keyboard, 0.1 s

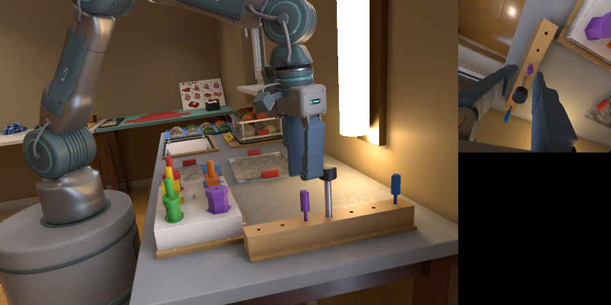R 104 193 548, 0 100 0, -32 0 95, 30. Base. Camera 336, -3 26 96, 99 11 0

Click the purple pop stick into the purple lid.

> f7
